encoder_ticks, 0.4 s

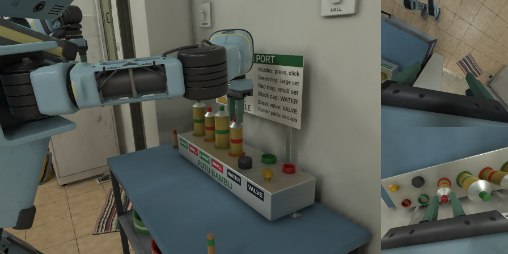R joints 117 45 -87 80 -89 95 -130, 583 -316 204, 0 0 -100, 25 97 0, 28. L joints 141 66 -84 124 -64 108 -117, 362 300 347, 0 1 -100, 0 100 1, 110. Torso joints 422. Base. Camera -90 -898 463, 61 73 -30, 75 -66 -7
3384,2561,1055,2959,1033,3127,564,28,3652,2796,1088,3457,1317,3275,714,110,422,0,0,2048

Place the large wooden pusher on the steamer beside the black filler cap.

3420,2606,1072,3023,1042,3165,639,28,3653,2796,1088,3459,1318,3275,716,110,422,0,0,2048
